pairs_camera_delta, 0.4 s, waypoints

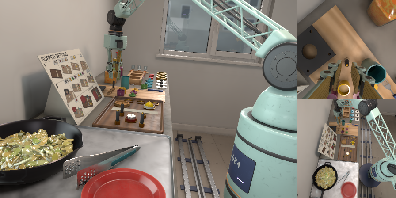R -219 -155 1442, -8 96 28, 76 -12 64, 28. Base. Camera 385, 9 -96 -28

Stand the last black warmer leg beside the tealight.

position x=-3 y=+43 z=+13 rotation rx=+0.2 ry=+0.0 rz=+0.1 | base forward=+0 left=+0 turn_left=+0.0
